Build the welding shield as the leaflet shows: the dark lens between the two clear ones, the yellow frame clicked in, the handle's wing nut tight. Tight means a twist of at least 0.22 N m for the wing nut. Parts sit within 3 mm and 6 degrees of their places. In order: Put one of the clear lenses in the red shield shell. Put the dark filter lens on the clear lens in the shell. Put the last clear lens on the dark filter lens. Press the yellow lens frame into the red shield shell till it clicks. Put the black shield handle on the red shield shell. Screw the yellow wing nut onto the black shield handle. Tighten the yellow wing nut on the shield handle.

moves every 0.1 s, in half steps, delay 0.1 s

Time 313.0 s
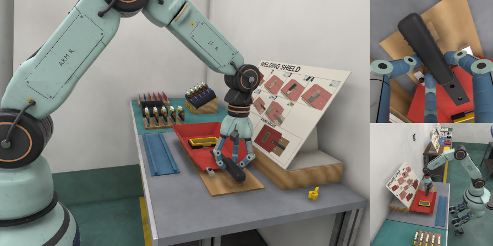C518 R538585409498600496431501572032t500477646i526514647m482508645e470474391

R498502502
R496500500
R496502498
R500502496
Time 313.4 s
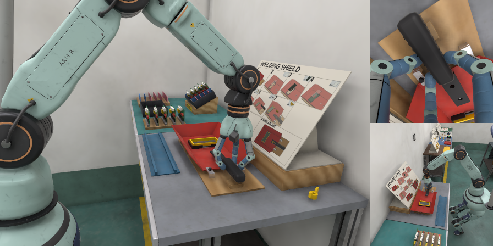C518 R537585409498600496431501572032t500477646i526514647m482508645e469474391

R502502496
R502504500
R500506502
R500510502
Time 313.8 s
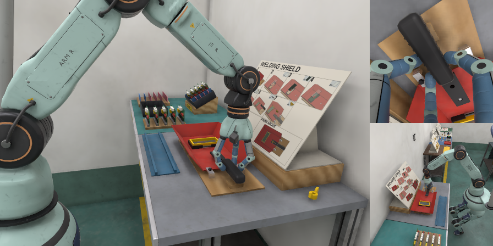C518 R537586409498600496431501572032t500477646i526514647m482508645e470475391

R500512502
R500512502
R500512502
hold
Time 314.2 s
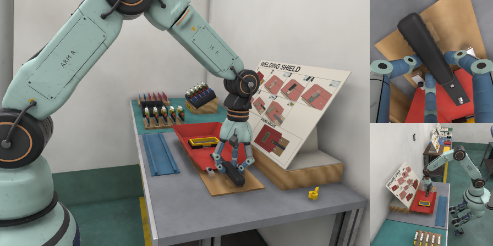C518 R537589409498600496431501572032t500477646i526514647m482508645e471476391

hold
Rt500499500i497499499m498503501
Ri499500500m499501500
Ri501500500
Rt500498500i502501500m498502500
R500502500t500495500i504502500m496503500
Rt500487500i508505499m487509501
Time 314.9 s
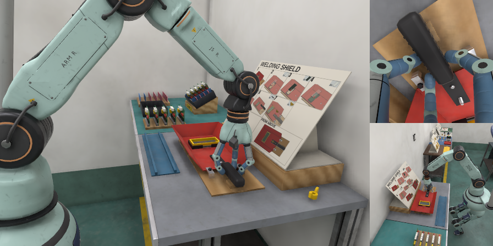C518 R537589409498600496431501572037t500475646i529515648m480509645e471476392

Rt500489500i505504499
Rt500493500i501502499m492507501
Rt500499500
Ri498499500
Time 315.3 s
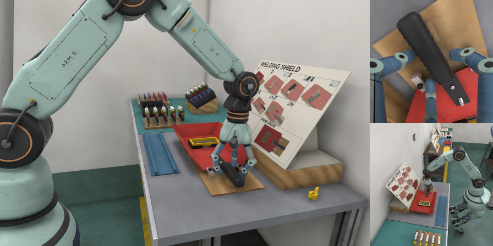C518 R537589409498600496431501572057t500463646i533519647m469517646e471476392

R500498500i498499500
R500492500
R500482498
R500464496
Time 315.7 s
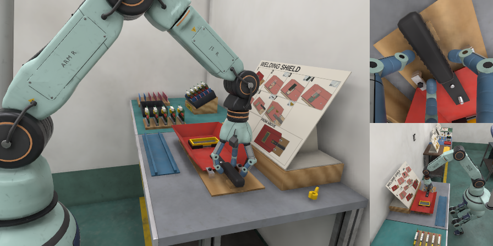C518 R537587409498600496431501572055t500464646i531518647m469518646e470475391

R500452498
R498466498
hold
hold
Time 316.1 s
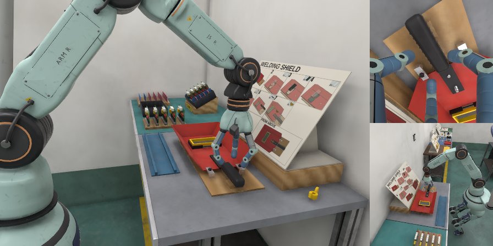C518 R537580409498600496431501572055t500464646i531518647m469518646e467473390

hold
R504500496t500505500i495497500m505497500
R509498485t500501500i498499500m501499500
R520500469502502500500t500504499i494497498m506496498
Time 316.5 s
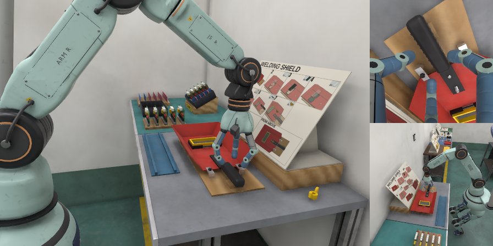C518 R538580407498600496431501572050t500467646i529516647m472516646e468473390

R531500454504504502500t500504500i495498500m504498500
R540500433506508502500i496498500
R548500416508510499500t500503501i497498501m502499501
R556498408510510499500t500504500i497498500m503498500
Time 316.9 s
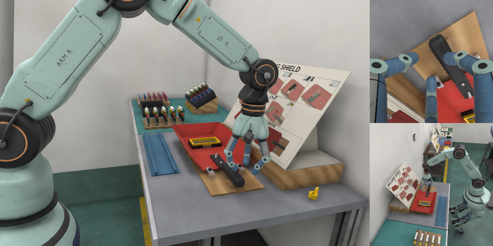C518 R547580393497600501435497576041t500471646i524514646m475515646e473476384

R560498412510510499500t500501500i500499500m500499500
R571498429508510499500t500504499i495497499m505497499
R585498450508510499500t500502500i499499500m502499500
R595500485506508500500t500503499i496498499m504498499
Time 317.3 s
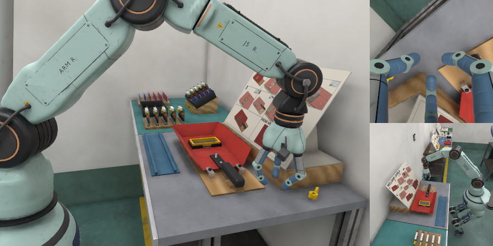C518 R562580378497600509440491580034t500474646i521512646m478512646e484485376

R603500513504506500500t500499500i500501500m499501500
R598502529t500502499i496498499m503498499
R586506532502502498500t500498501i501501501m499501501
R564512526t500502500i497498499m503498499
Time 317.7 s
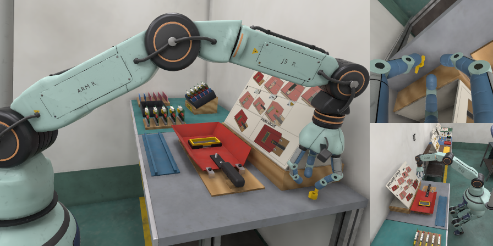C518 R583580382497599511443489581031t500475646i519511646m480512646e499508375

R537516517t500505498i494496497m507496497
R519518513t500501501i502501501m499501501
R509516507t500499501
R504512504
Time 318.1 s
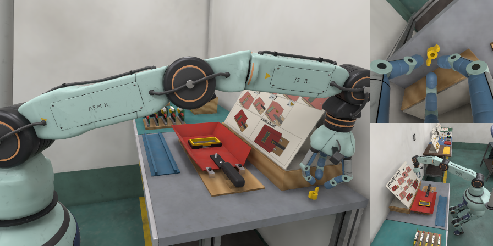C518 R588583385497599511443489581029t500476646i519511646m481511646e503521375

R500510502
hold
R500502500
hold
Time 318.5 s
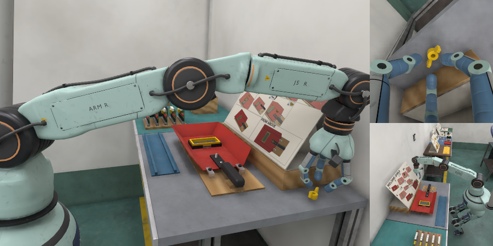C518 R589585385497599511443489581033t500475647i521512647m479513647e503521375

hold
R496508502500498500500t500498500i502501500m498501500
R492518505502494500500
R492522505
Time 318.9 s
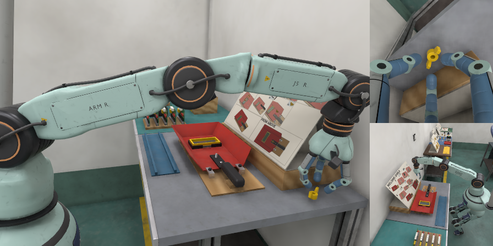C518 R588587386497599512441489580036t500474647i522513647m478513647e503519376

R496520502500500500500
R498520502500506500500
R500520502500510502500
R500516502498512502500
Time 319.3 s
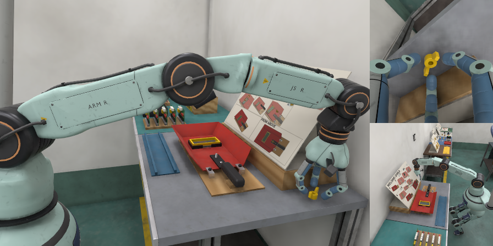C518 R587591386497599512444488582037t500473647i523513647m477514647e503519376

R502514504498512502500
R500508504500508500500
R500506502
hold
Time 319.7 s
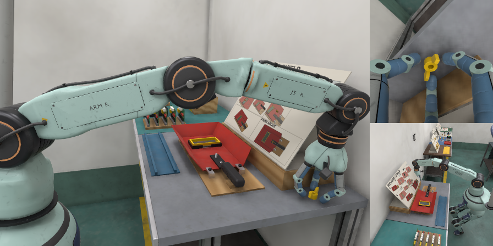C518 R587593387497599512449488585037t500473647i523513647m477514647e503520376

R500502500
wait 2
Rt500512500i489494500m511494500
hold
Rt500507500i494497499m506496499
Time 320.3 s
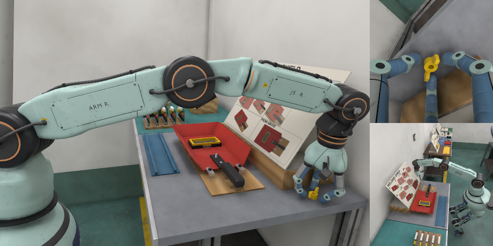C518 R587593387497599512449489585028t500478647i520511647m481512647e503520376

Rt500503498i494496497m506496497
Rt500506497i492495495m508494495
Rt500507496i492494495m509494495
R500496500t500508497i493495497
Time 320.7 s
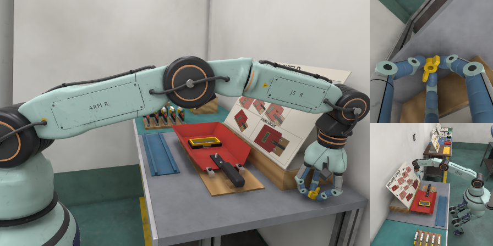C518 R587594387497599512449489585017t500482646i513508646m486509646e503520376

R500488498i494496497
R500472494m507494497
R497450488
R477440482
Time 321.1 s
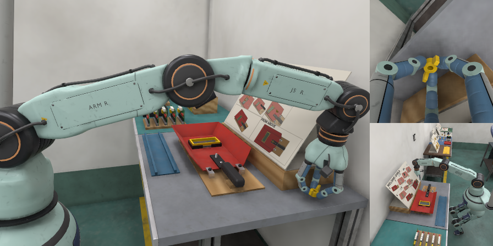C518 R587589386497599512449489585016t500483646i513508646m486509646e502517376

R444442472
R416458468
R399480467t500508496i495495497m506493496
R397498485498498502500
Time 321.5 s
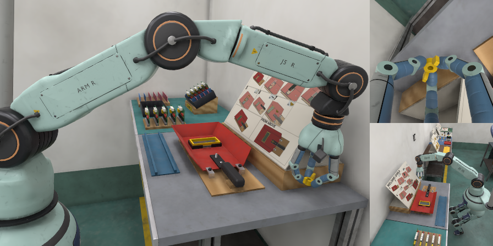C518 R574579380498599512449489585016t500483646i513508646m486509646e489491375

R397502515498494502500
R409500550498486502500
R425498579496482502500
R442500594496478500500
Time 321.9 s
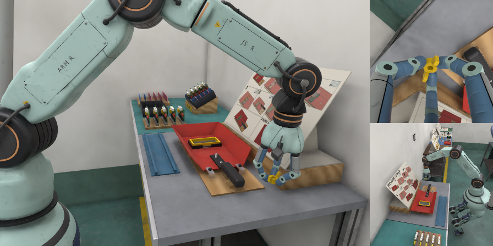C518 R553579386497599511443490582016t500483646i513507645m486509646e475477380

R453504599498478500500
R455504599498478500500
R453504603498478500500
R451502606496478500500i496496498m506492496
